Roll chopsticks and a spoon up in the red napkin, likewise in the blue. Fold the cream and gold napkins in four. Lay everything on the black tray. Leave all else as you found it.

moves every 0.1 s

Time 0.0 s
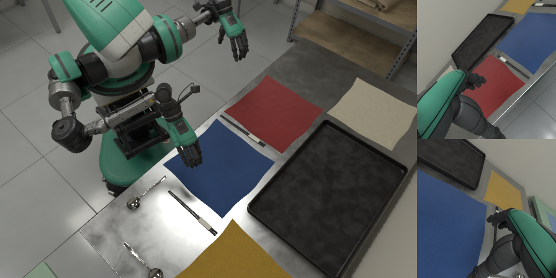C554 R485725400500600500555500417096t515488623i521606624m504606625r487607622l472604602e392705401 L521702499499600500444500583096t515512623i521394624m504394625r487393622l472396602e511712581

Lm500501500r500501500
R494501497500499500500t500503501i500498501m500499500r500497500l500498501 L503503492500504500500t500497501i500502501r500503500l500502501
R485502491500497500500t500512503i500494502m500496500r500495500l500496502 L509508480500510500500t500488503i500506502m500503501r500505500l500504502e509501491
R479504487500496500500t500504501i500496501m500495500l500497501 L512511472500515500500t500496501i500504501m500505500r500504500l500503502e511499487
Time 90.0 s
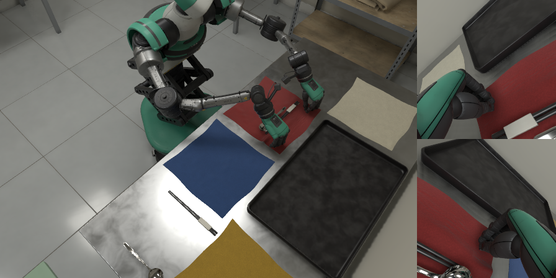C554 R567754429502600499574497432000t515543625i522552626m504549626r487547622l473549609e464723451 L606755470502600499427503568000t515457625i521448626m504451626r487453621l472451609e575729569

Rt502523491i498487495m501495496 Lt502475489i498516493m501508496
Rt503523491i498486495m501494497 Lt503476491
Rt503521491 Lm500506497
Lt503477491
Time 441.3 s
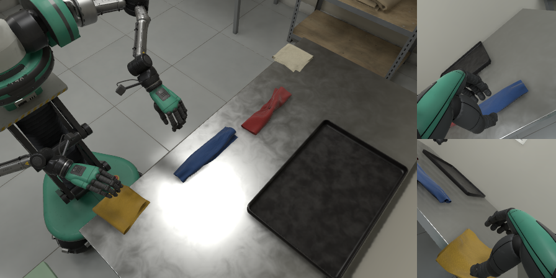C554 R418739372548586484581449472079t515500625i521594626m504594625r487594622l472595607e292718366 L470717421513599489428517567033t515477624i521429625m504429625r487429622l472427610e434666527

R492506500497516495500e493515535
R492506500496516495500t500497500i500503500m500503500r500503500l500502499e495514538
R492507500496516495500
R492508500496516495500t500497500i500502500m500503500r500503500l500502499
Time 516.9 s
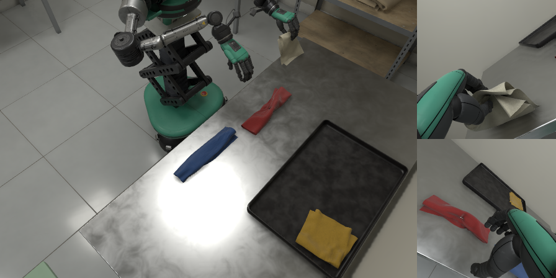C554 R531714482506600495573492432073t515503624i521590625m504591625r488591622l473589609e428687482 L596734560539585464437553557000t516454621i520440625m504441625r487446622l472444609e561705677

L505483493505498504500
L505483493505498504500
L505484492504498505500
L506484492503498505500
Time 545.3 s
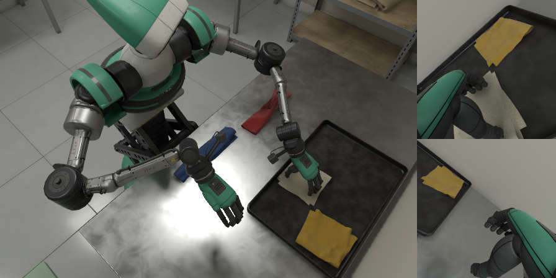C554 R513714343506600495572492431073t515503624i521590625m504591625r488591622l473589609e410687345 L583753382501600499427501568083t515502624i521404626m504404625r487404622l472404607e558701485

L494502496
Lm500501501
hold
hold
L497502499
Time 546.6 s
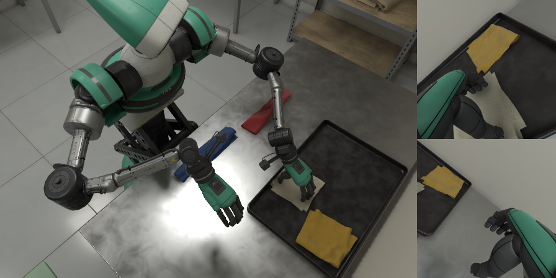C554 R513714343506600495572492431073t515503624i521590625m504591625r488591622l473589609e410687345 L576753377501600499427501568083t515502624i521404626m504405625r487404622l472404607e556702480

L491502492m501500500
L491502492
L490502491e498498490
L490502490
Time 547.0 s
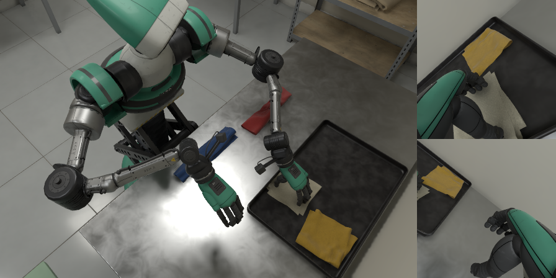C554 R513715343506600495572492431073t515503624i521590625m504591625r488591622l473589609e410687345 L572754373501600499427501568083t515502624i521404626m504404625r487404622l472404607e555702476

L490501490
L489501489
L489502488m500500501
L489502488
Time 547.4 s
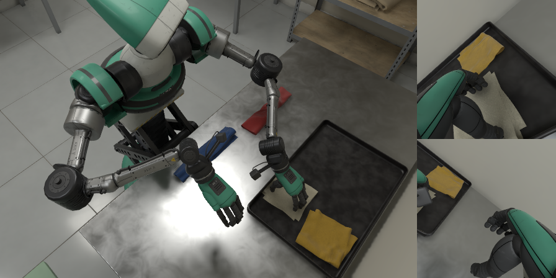C554 R513714343506600494572492431073t515503624i521590625m504591625r488591622l473589609e410687345 L568753368501600499427501568083t515502624i521404626m504404625r487404622l472404607e553702471

L488502488
L488502487
L487502486501500501500
L487502485
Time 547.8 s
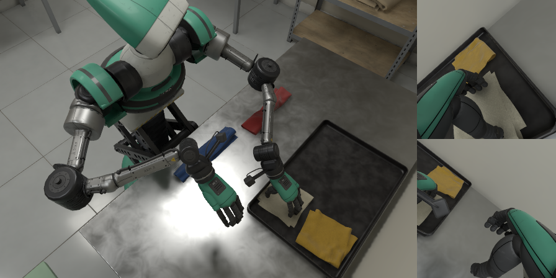C554 R513714343506600494572492431073t515503624i521590625m504591625r488591622l473589609e410687345 L563753362501600499427501568083t515502624i521404626m504404625r487404622l472404607e551702466

L488502486
L492502492m501500500
L497502497
hold
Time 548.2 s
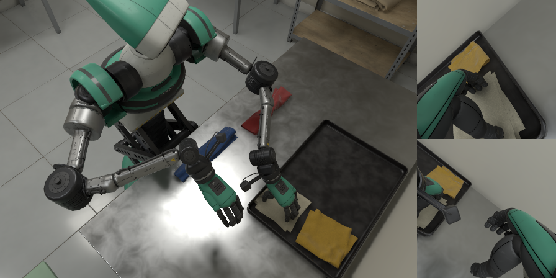C554 R513714343506600495572492431073t515503624i521590625m504591625r488591622l473589609e410687345 L560753359501600500427501568083t515502624i521404626m504404625r487404622l472404607e548702462

hold
L499502498
L500502496
L500502496
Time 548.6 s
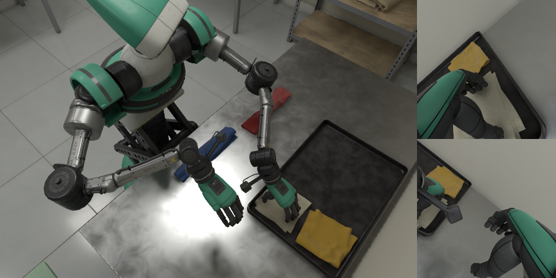C554 R513714343506600495572492431073t515503624i521590625m504591625r488591622l473589609e410687345 L561753358501600500427501568083t515502624i521404626m504404625r487404622l472404607e548702461

L500501497
L500497499m500500501
L500492500
L500485500e503491500
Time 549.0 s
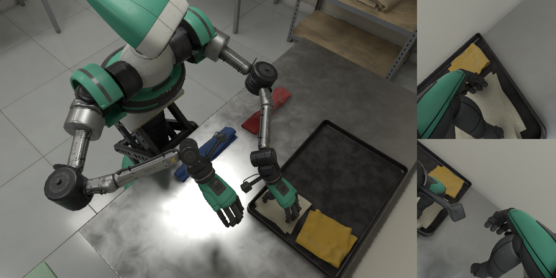C554 R513715343506600495572492431073t515503624i521590625m504591625r488591622l473589609e410687345 L560751358501600500427500568083t515502624i521404626m504404626r487404622l472404607e548702460

L500480501m500500499e504488501
L501476507
Rt500499500i500501500m500501500r500501500l499505498 L501473514
R501501501 L502474521
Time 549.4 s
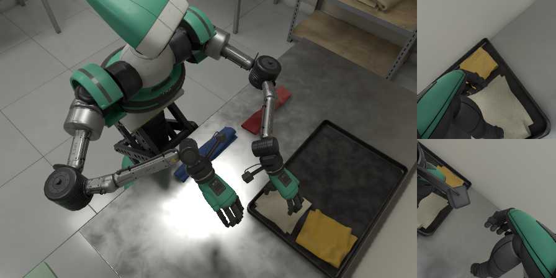C554 R513715343506600495572492431074t515502624i521591625m504591625r488591622l473590609e410687345 L561741361500600500427501568083t515502624i521404626m504404625r487404622l472404607e551697463

R502503503t500498500i500502500m500502500r500502500l499505498 L503475526501500501500
R503506505501500501500m500501500 L503480530
R503509506t500498500i500502500m500502500r500502500l499505498 L503484531
R505511508501500502500 L503488534
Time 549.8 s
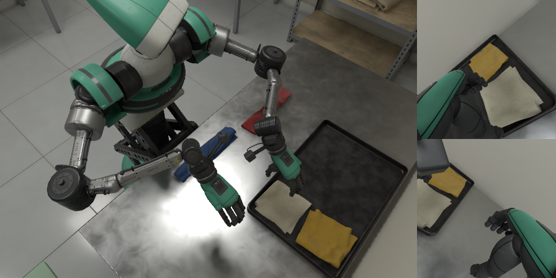C554 R515718345505600496572493431078t515500624i521593625m504593625r488594622l473591608e412688345 L562733374500600500427500568083t515502624i521404626m504404625r487404622l472404607e556695474

R506513509502499502500t500498500i500502500m500502500r500502500l499505498 L503489536e511494534
R507515511502499502500 L504491540500500500500
R507516511502500502500t500498500i500502500m500502500r500502500l499505498 L504492543
R508517512502500502500 L505495546
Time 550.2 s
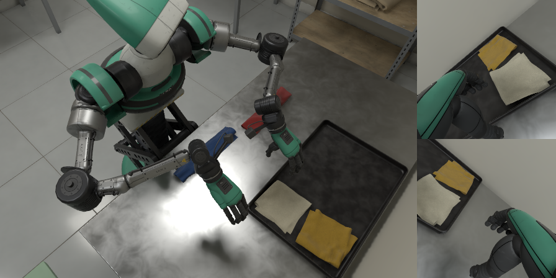C554 R518724350502600499573498432082t515498624i521595625m504595625r488596622l472595607e416690345 L563729392500600499427500568083t515502624i521404626m504404625r487404622l472404607e560693490

R508517512502499502500 L505496544
R505511508 L502499529
R501503502500500501500
L500500500
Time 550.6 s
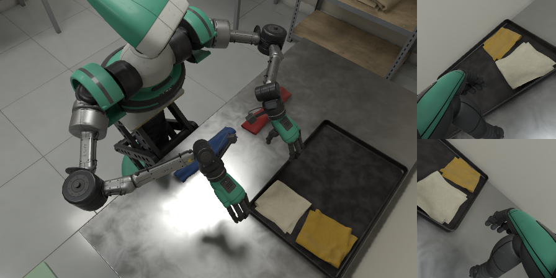C554 R519728353500600500574500432083t515498624i521595625m504596625r488596622l472597606e419692345 L564728402499600500427500568083t515502624i521404626m504404625r487404622l472404607e561693502

hold
hold
hold
R500499501
hold
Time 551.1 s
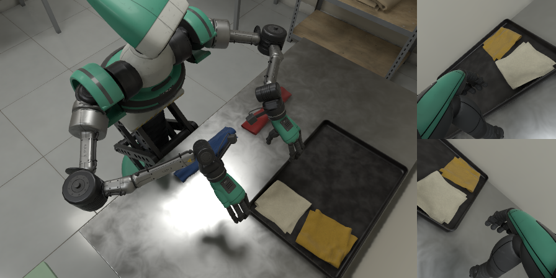C554 R519728353500600500574500432083t515498624i521595625m504596625r488596622l472597606e419692345 L564728402499600500427499568083t515502624i521404626m504404625r487404622l472404607e561693502

hold
B499500500
B493500500
R500500501 B480500500
B466500501
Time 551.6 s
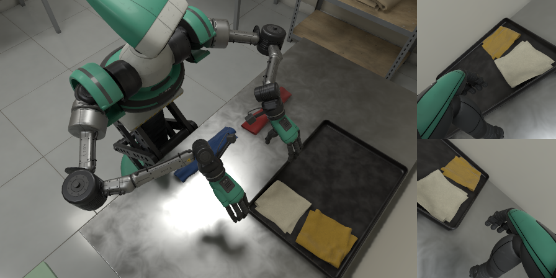C554 R518729355499600501574501432083t515498624i521595625m504596625r488596622l472597606e417692348 L563729403499600501427499568083t515502624i521404626m504404625r487404622l472404607e558693504

R496496504 B454500501
B446500501
B440501501
B439501502
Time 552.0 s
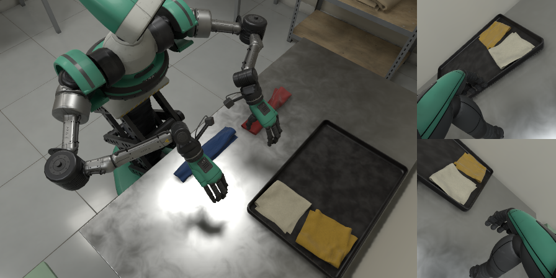C554 R501728371500600500574500433083t515498624i521595625m504596625r488596622l472597606e401692363 L545728420499600500427499568083t515502624i521404626m504404625r487404622l472404607e542693520

B440500502
B446500501
B454500501
B465500501
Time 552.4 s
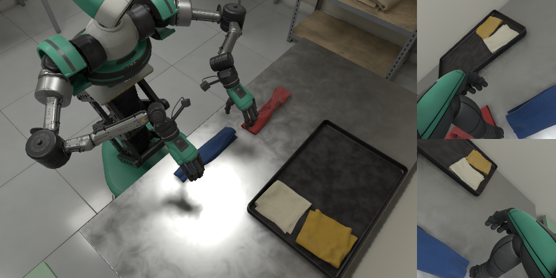C554 R483728388500600500574500433083t515498624i521595625m504596625r488596622l472597606e384692379 L528728437500600500426500568083t515502624i521404626m504404625r487404622l472404607e524693537

B478500501
hold
hold
hold
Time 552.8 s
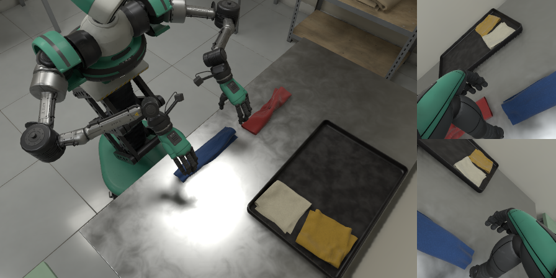C554 R480728392500600500574500433083t515498624i521595625m504596625r488596622l472597606e380692383 L524728441499600500426500567083t515502624i521404626m504404625r487404622l472404607e520693541

hold
hold
hold
hold
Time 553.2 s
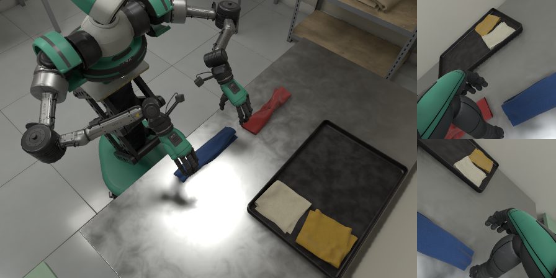C554 R480728392500600500574500433083t515498624i521595625m504596625r488596622l472597606e380692383 L524728441499600500426500567083t515502624i521404626m504404625r487404622l472404607e520693541

hold
hold
hold
R497509501t500502500i500498500m500498500r500498500l500499501 L497509500t500498500i500502499m500502500r501502500l500501500
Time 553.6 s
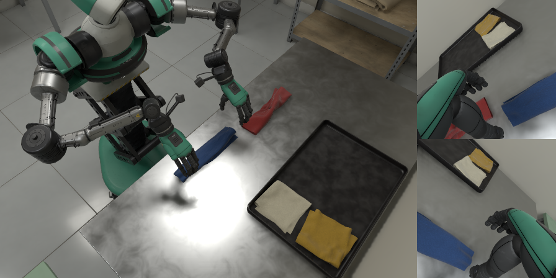C554 R480728392500600500574500433083t515498624i521595625m504596625r488596622l472597606e380692383 L525728441499600500426499567083t515502624i521404626m504404625r487404622l472404607e520693541

R495520502t500506501m500499500r500496500l500497501 L495519499t500495501i500501500r501504500l500503501
R494524502500501500500t500503500m500498500r500499500l500498501 L495523498t500497500m500503500r500502500
R494522501t500505500i500495500m500495500r500496500l500497501 L496522498t500495500i500505500m500505500r500505500l499501500
R495521501r500496500 L496521499t500498500i500503500m500501500
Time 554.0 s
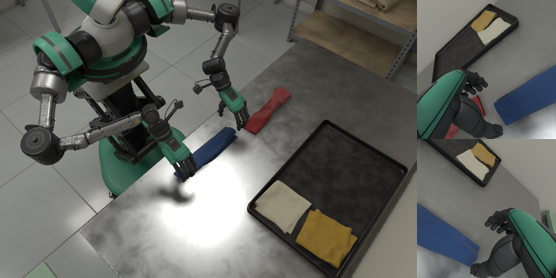C554 R478737392500600500574500432075t515502624i521592625m504593625r488593622l472594608e378696384 L523738440499600500426499567075t515498625i521407626m504408625r488408622l473411609e519697541

R496519502t500504500i500495500m500495500r500496500l501495502 L496518499i501500500m500502500r500502500l499500500
R497517502t500501500i500499500m500499500r500496500 L497517500t500496500i501504500m500505500r500503500
R498515501t500506500i500497500m500499500 L498516500t500498500i500502500m500501500r500503500
R498514500t500501500i500499500l500499500 L499515501t500493500i500504500m500501500
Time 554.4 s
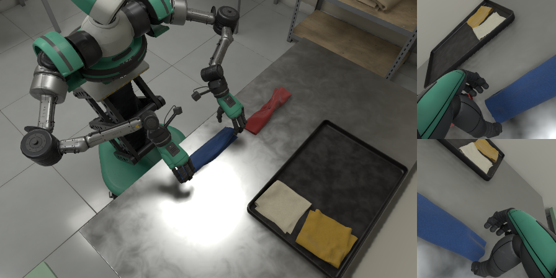C554 R477745393500600500574500432067t515506624i521588625m504589625r488588622l473589609e376699384 L521745440499600500426499568068t515494625i521411625m505412625r488412622l473413610e519700541

R499513500t500505500i500497500m500498500 L499513501t500498500i500503500m499502500l500498499
R499512500t500499500i500499500l499502499 L500512501t500498500i500502500m500502500
R500511501m500498500e500501500 L499511500t500501500i500501500m500502500r500501500
R500511500l499504499 L499511500t500497500i500501500l499497499e500501501
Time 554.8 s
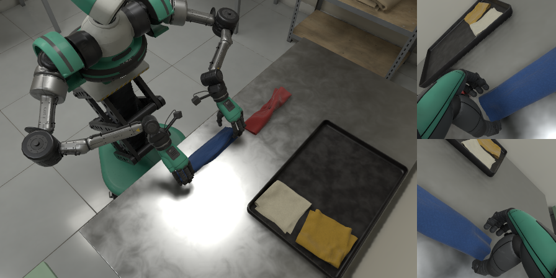C554 R476751393500600500574500432063t515508624i521586625m504587625r488587622l473586610e376701384 L521751440500600500426499568064t515492625i521413625m504413625r488413622l473415610e518702541

R500509500 L500510500t500493500i500504500m500501500l499497499
R500508500l499503499 L500508500t500499500i500501500
R500507501l500501500 L499507501t499503500m500501500
hold
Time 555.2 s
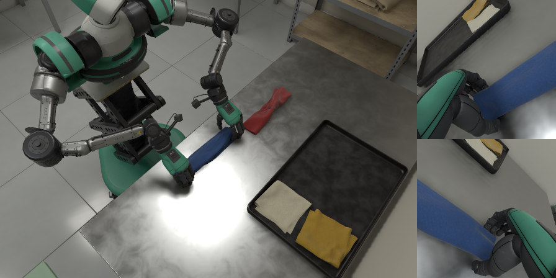C554 R477754393500600500574500432064t515507624i521586625m504587626r488587622l472589609e376702385 L521755440500600500426500568060t515489625i521415626m504414625r488414622l473415610e518703541

R499501500 L500501500
Lt500501500
R500500500
hold
Lm500500501
hold
L499501500
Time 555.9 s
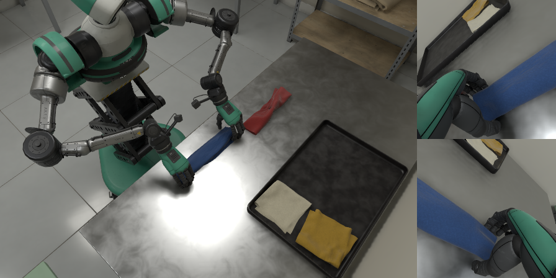C554 R476755393500600500574500432064t515507624i521586625m504587625r488587622l472590609e376702385 L521755440500600500426500568062t515492625i521415625m504414625r488414622l473415610e518703541

R500501500
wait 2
Rt500502500i500498500m500498500r500498500l500498500 Lt500499500i500502500m500503500r500502500
Rt500504500m500499500l500497500 Lt500498500m500501500r500506500l499502499
Rt500509500i500496500m500497500 Lt500493500i500504500m500502500l499503499
Rt501512500i500494500m500496500 Lt500500499i500501500r500501500l499499499
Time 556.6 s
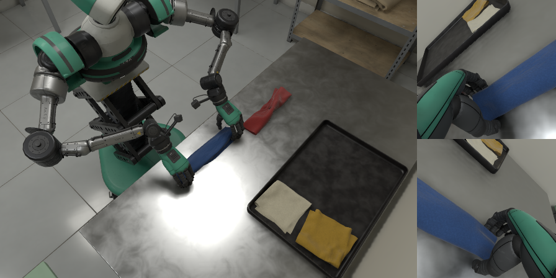C554 R476755393500600500574500432059t515510624i521584625m504586625r488585622l472586609e376702385 L521755440500600500426500568058t515489625i521417625m504416625r488419622l473418610e518703541

Rt501512499i500494500m500495500r500497500l500498500 Lt500496500i500503500m500503500r500504500l500502499
Rt501510499i500494500m500495500r500493500l500495500 L500501500500500500500t500500499i500501500m500502500r500499500l500499500
Rt500501500i500498500m500496500r500490500l500490500 Lt500497500i500501500m500501500r500503500l500503500
Rt499498500i500497500m500496500r500490500l500491500 L500501500t500493500i500504500m500502500r500503500l500503500
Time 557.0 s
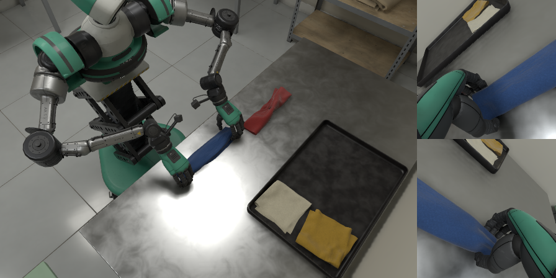C554 R477755393500600500574500432042t516521624i521578626m504580625r488579622l472580609e376702385 L521755440500600500426500568053t515487624i521419625m504418625r488420622l472418610e518703541

Rm500497500l500493500 Lt501488499i500507499m500503500r500504500
Rr500496500 Lt501489499i500507499m500504500r500503500l500503500
Rm500499500 Lt500491499i500506500m500505500r500504500l500504500
Rt500499500i500499500r500501500l500501500 Li500505500m500505500r500505500l500505500
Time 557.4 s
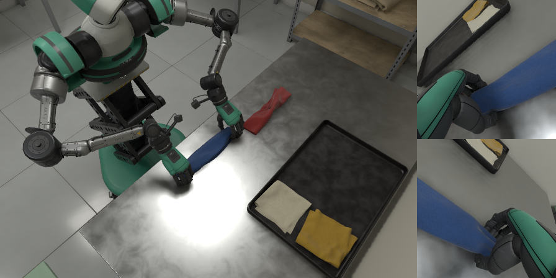C554 R477755393500600500574500432043t515519624i521577626m504577625r488572622l472574609e376702385 L521755440500600500426500568035t516474623i521426625m504422625r488425622l472423610e518703541

Rr500504500l500503500 Lt500496500i500504500m500505500r500505500l500505500
Rt500504500i500497500m500499500r500499500l500499500 Lt500498500i500503500r500505500l500504500
Rt501508499i500495499m500498499 Lt500499500m500503500r500504500l500504500
Rt501511498i500493499m500497499 Lt500501500r500503500l500503500
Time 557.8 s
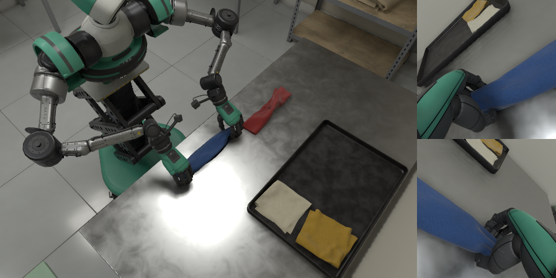C554 R476755393500600500574500432038t515522624i521575625m504576625r488572622l472574609e375702385 L521755440500600500426500568029t515472623i521429625m504427625r488431622l472429609e518703541

Rt501509499i500494499m500496500r500498500l500498500
Rt500506499i500495499r500498500l500498500 Lt500502500r499500500l500500499
Rt500504500i500496500m500497500r500497500l500497500 Lt500504501m500502501r500497500l500497500
Rt500504500i500496500m500496500r500497500l500497500 Lt500500501m500499500r500501500l500501500
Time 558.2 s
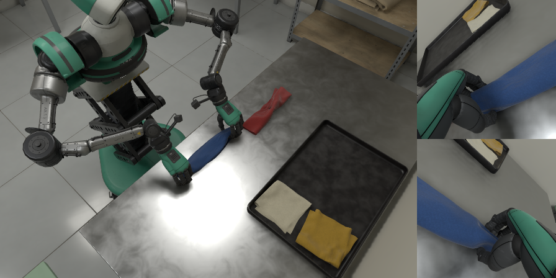C554 R476755393500600500574500432024t516531622i521568624m504572625r488569622l472571609e375702385 L521755440500600500426500568030t515474624i521430625m504428625r487431622l472429609e518703541

Rr500497500l500497500 Lt500495499i500503500m500501500
Rm500497500r500497500l500497500 Lt501489497i500505499m500502499
Rt499499500r500497500l500497500 Lt500491498m500502500
Rr500497500l500497500 Lt500493499i500504499m500502500r500501500l500501500
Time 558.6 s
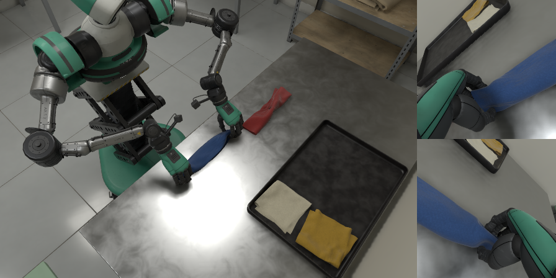C554 R476755393500600500574500432019t516533623i521566624m504568625r488565622l472567609e376702385 L521755440500600500426500568021t516467622i521433624m504430624r488433622l472431609e518703541

Rt499498501
Rt500502500i500498500m500498500 Lt500496499i500503500m500502500r500502500l500502500
Rt500506499i500496500 Lt500496499i500503500m500502500r500502500
Ri500496500m500497500r500499500l501499500 Li500504500m500502500r500502500l500502500
